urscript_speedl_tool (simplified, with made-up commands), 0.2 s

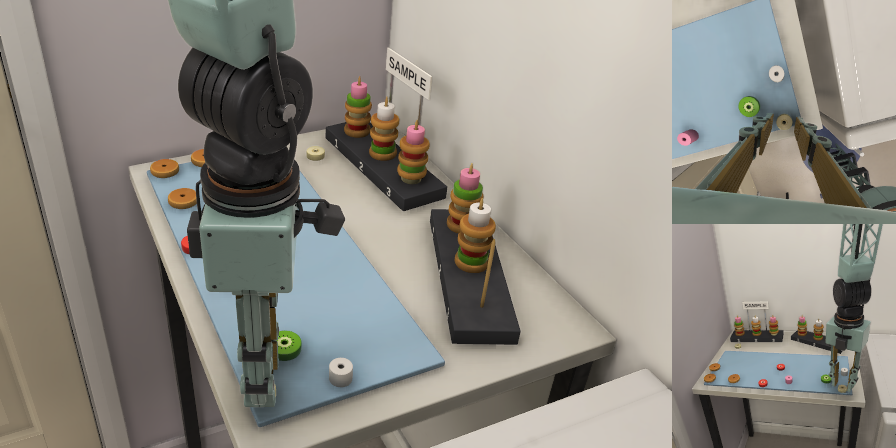R -70 608 564, 0 100 0, 0 0 -100, 44. Camera 659, 1 58 81, 100 -2 0

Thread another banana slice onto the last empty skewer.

speedl(in_tool([-0.001, 0.002, 0.054, 0.00, 0.00, 0.00]), a=5)
rq_move(210)
